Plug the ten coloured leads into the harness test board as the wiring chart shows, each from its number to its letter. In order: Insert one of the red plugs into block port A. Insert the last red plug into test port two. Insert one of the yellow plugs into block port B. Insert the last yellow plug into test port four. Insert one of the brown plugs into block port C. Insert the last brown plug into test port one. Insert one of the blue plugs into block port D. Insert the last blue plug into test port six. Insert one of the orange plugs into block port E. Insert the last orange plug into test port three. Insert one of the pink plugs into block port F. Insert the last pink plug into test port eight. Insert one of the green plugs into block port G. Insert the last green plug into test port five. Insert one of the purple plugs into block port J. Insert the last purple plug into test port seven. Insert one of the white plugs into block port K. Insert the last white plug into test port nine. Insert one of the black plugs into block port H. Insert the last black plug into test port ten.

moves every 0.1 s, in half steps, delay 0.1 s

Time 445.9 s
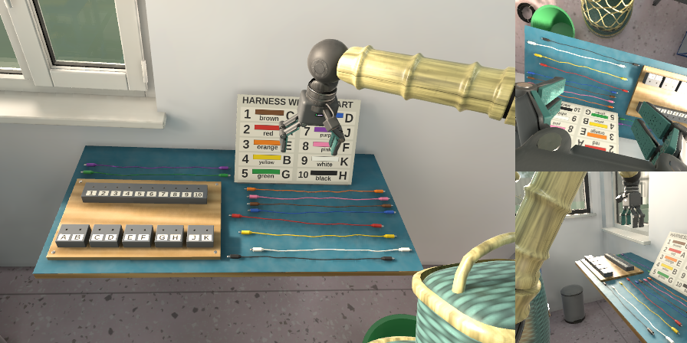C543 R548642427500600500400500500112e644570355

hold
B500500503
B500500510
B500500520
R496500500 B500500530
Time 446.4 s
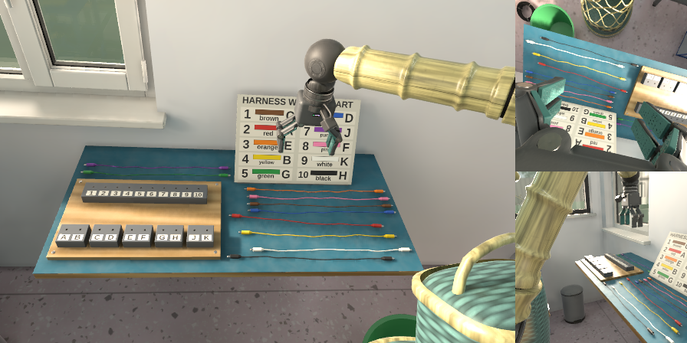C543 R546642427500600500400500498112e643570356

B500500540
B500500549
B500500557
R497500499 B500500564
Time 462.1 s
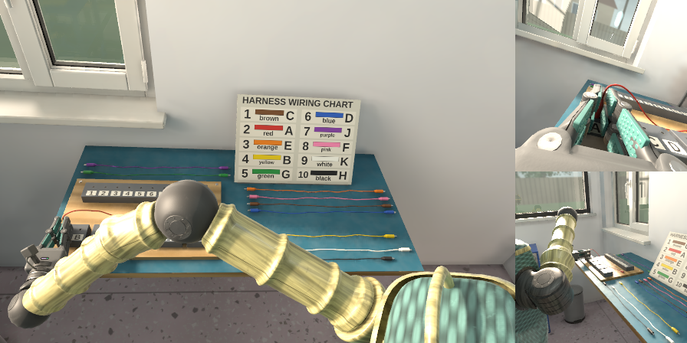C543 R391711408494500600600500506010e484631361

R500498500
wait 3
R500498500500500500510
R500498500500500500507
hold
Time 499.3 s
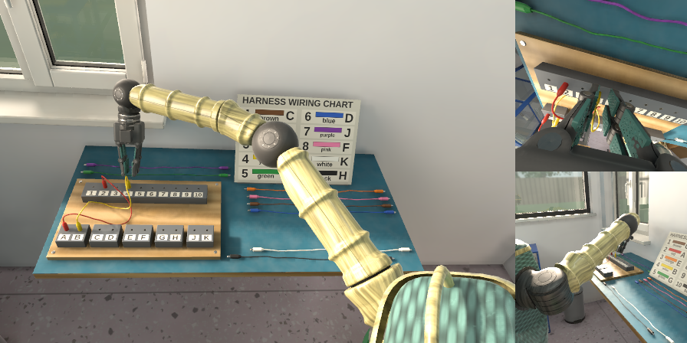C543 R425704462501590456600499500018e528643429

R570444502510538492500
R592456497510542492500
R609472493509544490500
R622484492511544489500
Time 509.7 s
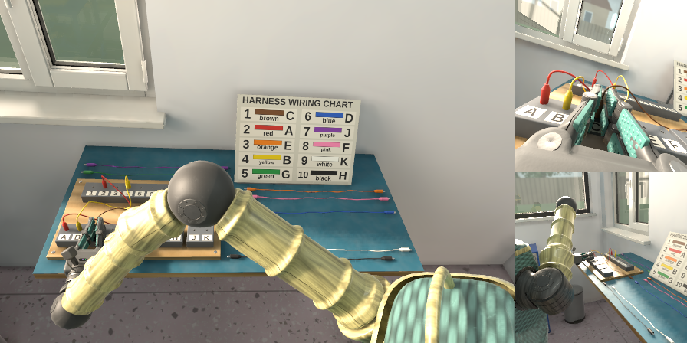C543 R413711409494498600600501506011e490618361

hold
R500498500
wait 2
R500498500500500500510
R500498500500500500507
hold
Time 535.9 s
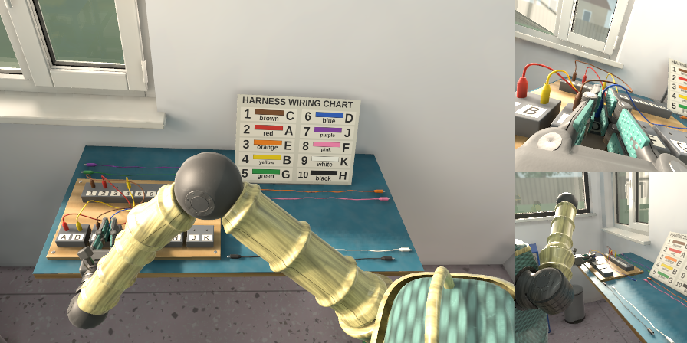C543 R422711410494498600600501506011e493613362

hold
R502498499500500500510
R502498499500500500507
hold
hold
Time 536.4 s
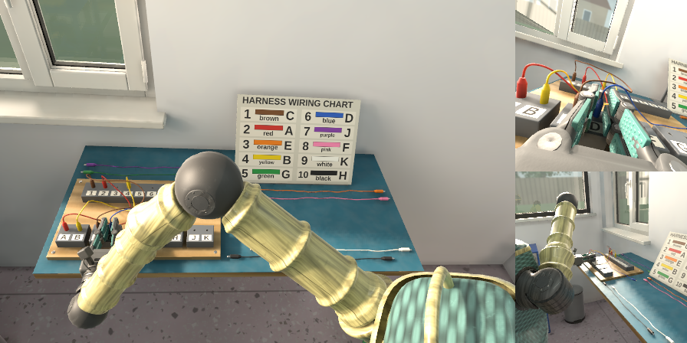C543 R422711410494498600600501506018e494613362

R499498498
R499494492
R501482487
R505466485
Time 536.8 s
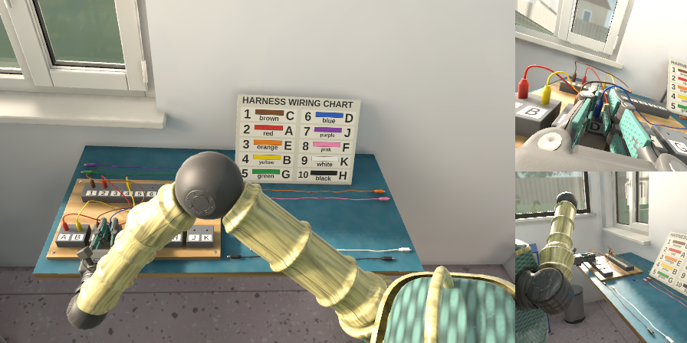C543 R422710409494498600600501506018e494612361

R510450487500502500500e523464493
R518438491e533454497
R529432501498506501514e542446502
R546432514496510502500e549444510
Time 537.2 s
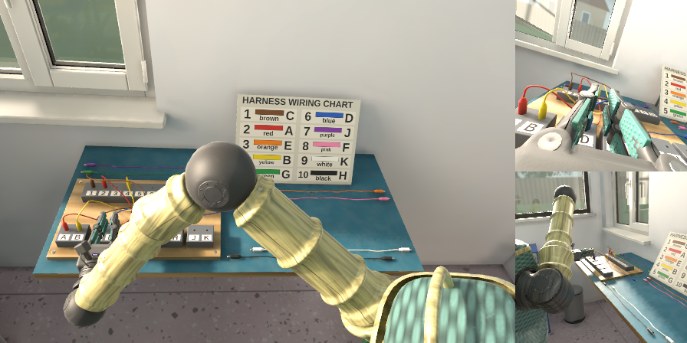C543 R425699406495499600600501505018e498605359

R566446525496514502500e551450520
R586466536495520504500e551460531
R598482545491528506500e549470541
R606492550490534506500e540468514
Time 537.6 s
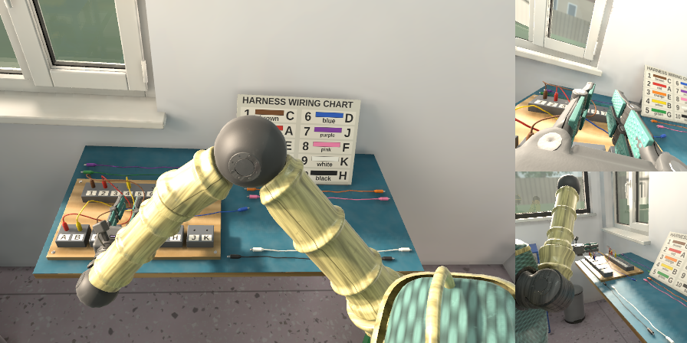C543 R440689413507503600600503493032e509594364

R611498550490538506500e535472505
R612496547488544507500e540480529
R613502551486548508500e538482530
R612508554486548508500e532484520
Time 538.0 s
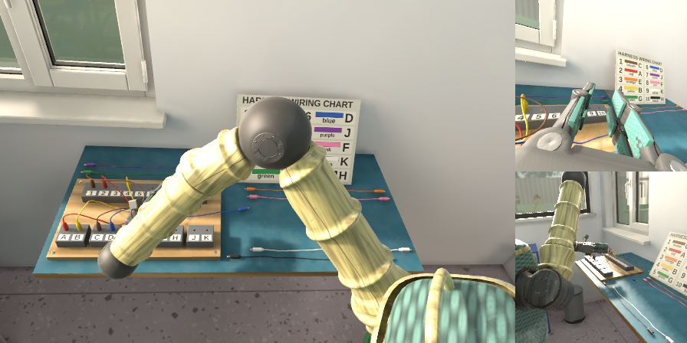C543 R464688423534512593593506465032e519587369

R608514549486548508500e535492538
R603526547486548508500e537506565
R600544550484548509500e534518579
R595558548484548509500e530530585
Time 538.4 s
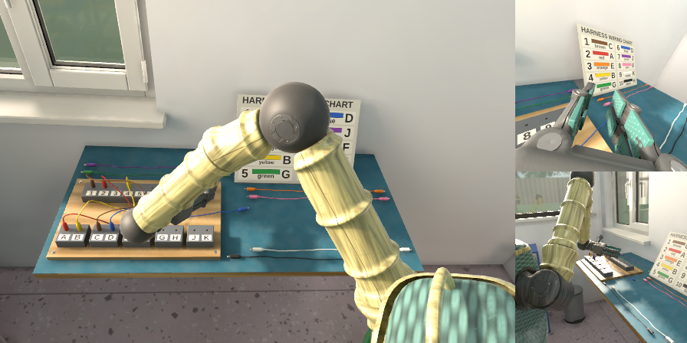C543 R487692434562524574576506435032e527585378

R586566541488546507500e526538585
R578570538488540507500e523542579
R565566532490534506500e519540568
R548554522493526505500e515534552
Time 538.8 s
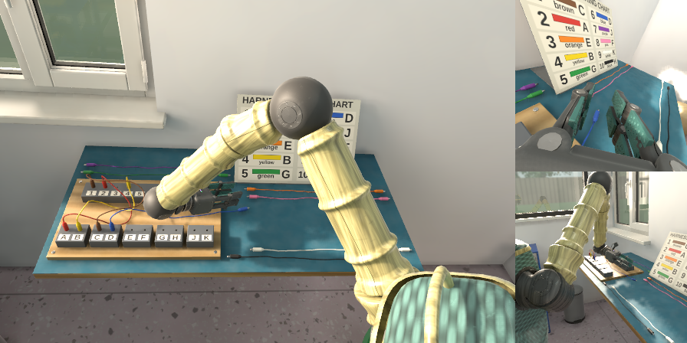C543 R505706444580534549551502414032e533593395

R531542513494518502500
R518526508496510502500
R510514503
R502506499
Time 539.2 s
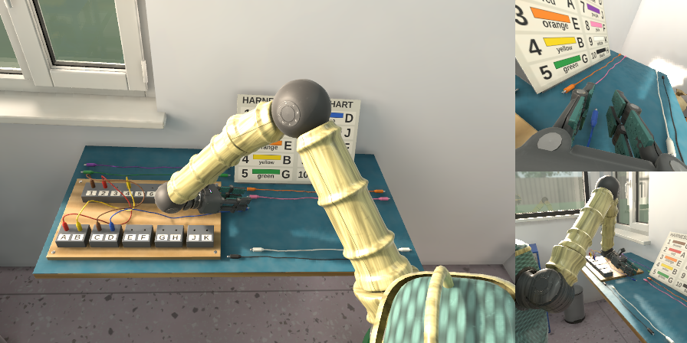C543 R511714447585537538541500409032e534599404

hold
hold
hold
R500496500
R500496500499498503500
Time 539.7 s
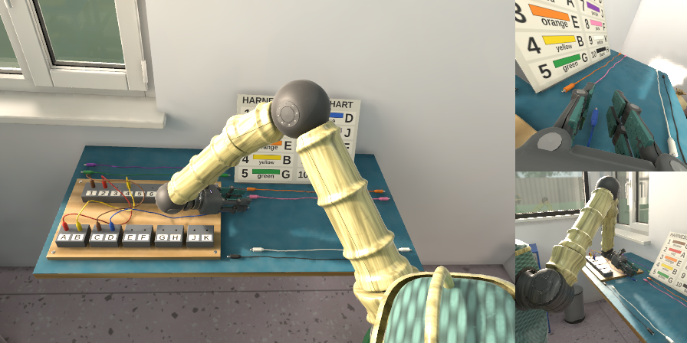C543 R511715447585537538541500409032e534599404

hold
R501500497499500503500
R499502498499500503500
R500502500499498503500
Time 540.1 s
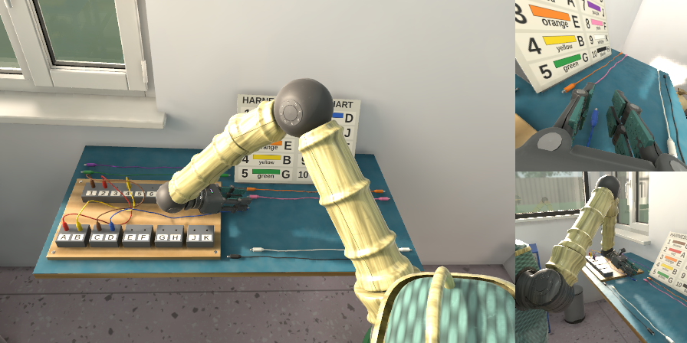C543 R511714447584538538541500409032e535598404

R500502500
R499504498
hold
hold
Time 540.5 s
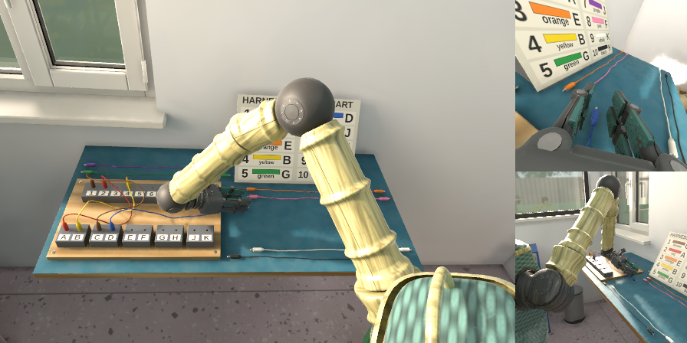C543 R511715446583540539542500409032e536598404

hold
R500506500501500502486
R500514500
R502522499
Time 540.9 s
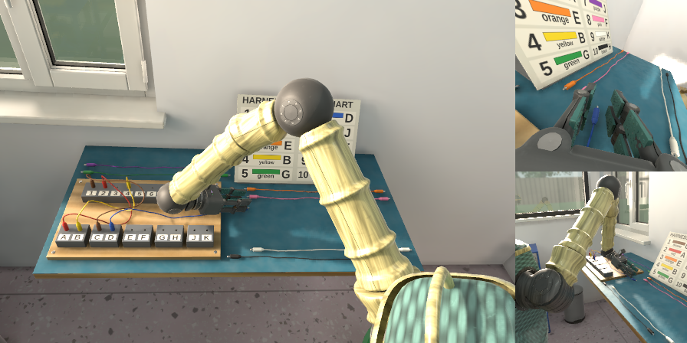C543 R511716446583540539542500409021e536598404

R502524499e494516513
R500520500
R500516500
hold
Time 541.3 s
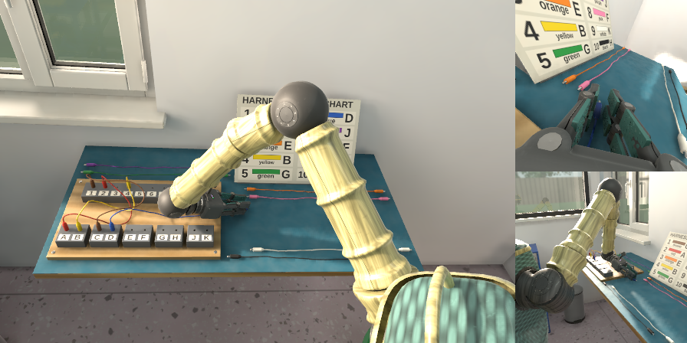C543 R512721447583540539542500409018e534601406

hold
R500498500500500500491
R500500500500500500482
hold
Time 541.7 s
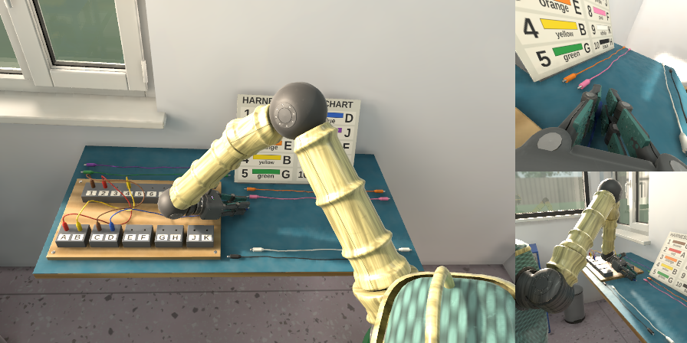C543 R512722447583540539542500409011e534602407

hold
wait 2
R497492499498500501500
R496482500497498503500
R486466503493496509500
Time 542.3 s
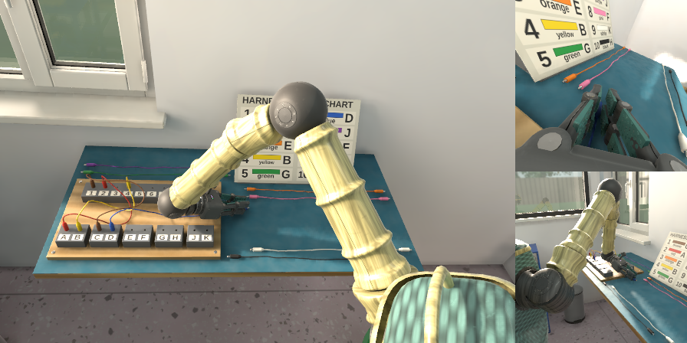C543 R511721447583541539542500409011e534602406

R474452506488494513500
R460436512480492521500e566464508
R448424515474488526500e585464517
R435418520469484534500e592472525
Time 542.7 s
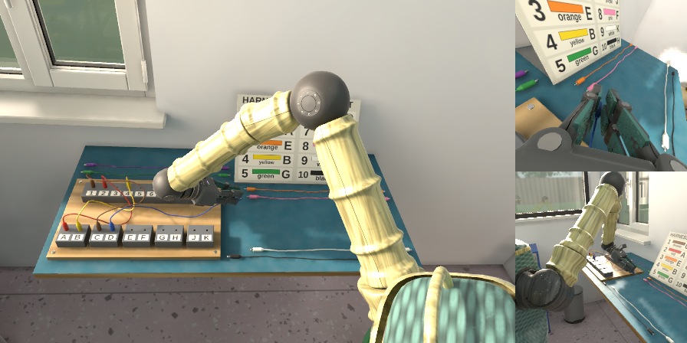C543 R504709448575555537548495412011e543595406

R424418524464482538500e591486532
R415428530463482541500e579506541
R410444532461482542500e561524549
R404462535461480542500e541542553
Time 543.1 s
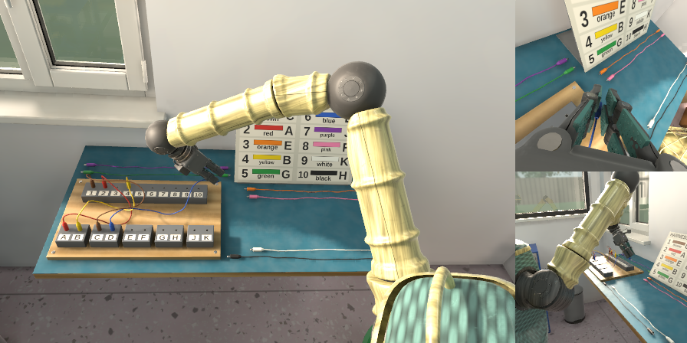C543 R487693454551581527561487422011e561592413

R400476536461480542500e523556557
R397492538462480544500e506566558
R393502539462482544500e494576559
R398516537462482544500
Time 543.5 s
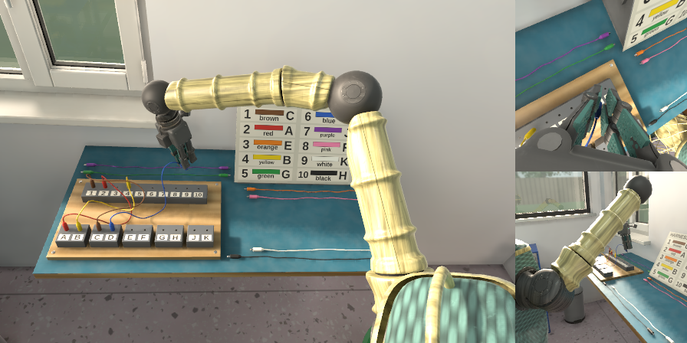C543 R465688461521598505576487436011e566603425

R410528534462482544500
R428544525463482541500
R446556515467484537500
R465558499473488530500
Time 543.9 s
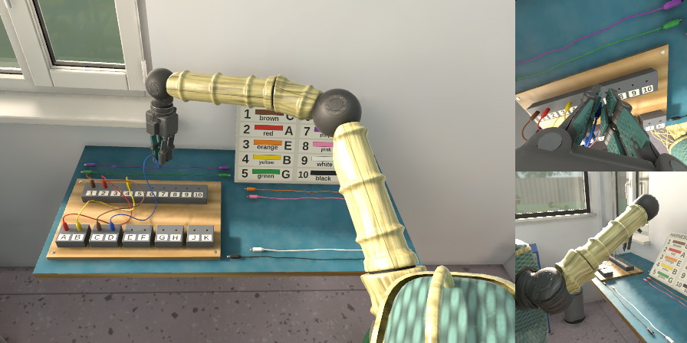C543 R448695467494597478586494450011e563621436

R481554486481492523500
R492540475488496513500
R498526473494498507500
R500514474
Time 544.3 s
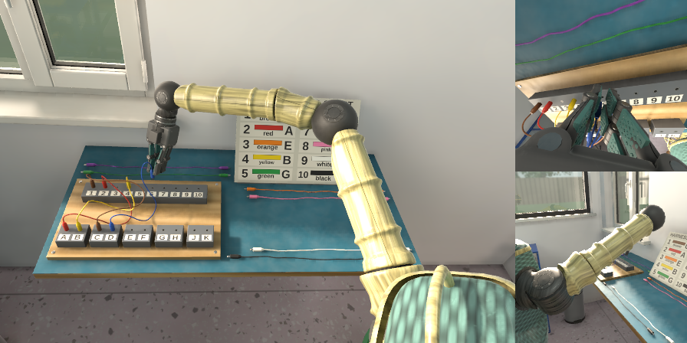C543 R444705464483592466589500455011e565632442

R501506482
R501502491e504508505
Re502508504
hold
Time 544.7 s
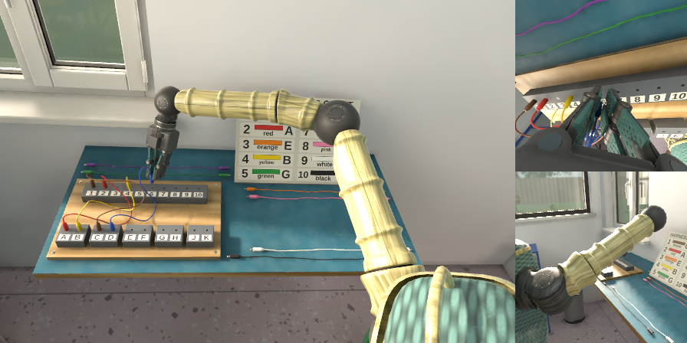C543 R444706461482592465589500455011e567633443

hold
hold
hold
R502502499
